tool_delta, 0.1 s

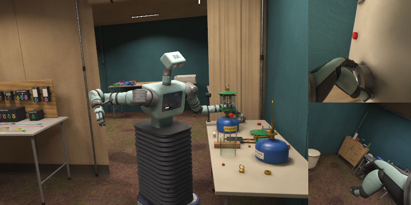R -301 335 1258, 26 93 -25, -1 -25 -97, 29, tips 12 18 104, 17 60 105, 4 60 105. L 747 623 2125, 7 84 54, -99 0 14, 64, tips 13 -2 104, 18 -79 105, 4 -78 105. Base. Camera 638, -1 18 98, 100 7 0

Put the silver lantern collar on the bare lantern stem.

R500500500500500500501t500500500i500500500m500500500 L500500500500500500483t500481500i500509502m500506500 B500500500
